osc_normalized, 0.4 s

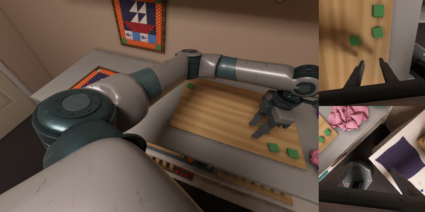R 453 -367 273, 0 0 -100, -32 -95 0, 128. L 596 54 69, -2 1 -100, -76 -64 1, 49. Base. Head 52 50. Camera 103 59 580, 39 51 -77, 79 -61 0

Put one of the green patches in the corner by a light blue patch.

[0.000, -0.002, -0.001, 0.000, 0.000, 0.000, -1.00, 0.138, -0.421, -0.035, -0.006, -0.002, 0.049, 0.23, 0.000, 0.000, 0.000, 0.000, 0.000]
